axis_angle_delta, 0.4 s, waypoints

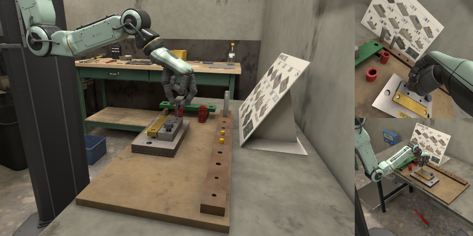R 410 407 131, 0 0 -100, 61 79 0, 16, tips 19 38 148, 32 72 150, 8 74 150, -13 51 68. Base. Camera 1065 107 321, -86 39 -33, 41 91 2

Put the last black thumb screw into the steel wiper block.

position: -0.1 -0.2 -1.0; gripper: 0.2; thumb: 0.3 2.5 -0.9; index: -0.3 -1.2 -0.5; middle: 0.0 -1.1 -0.5; ring: 0.0 0.0 0.0
base: 0.0 0.0 0.0
